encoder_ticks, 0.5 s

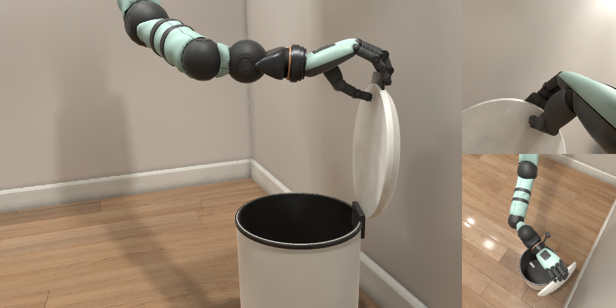R joints -11 28 53 -52 0 -7, 568 365 595, 34 66 -67, 30 60 74, 25, tips 15 25 123, 22 65 125, 5 66 124, -12 62 122, -32 64 109. Torso joints 80. Base. Camera 1151 -156 688, -89 36 -27, 38 92 -5
1924,2368,2653,1462,2051,1968,25,15,25,123,22,65,125,5,66,124,-12,62,122,-32,64,109,80,0,0,2048

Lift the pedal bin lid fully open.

1981,2290,2774,1416,2025,2003,22,15,27,123,22,62,125,5,65,125,-12,61,122,-32,61,110,80,0,0,2048
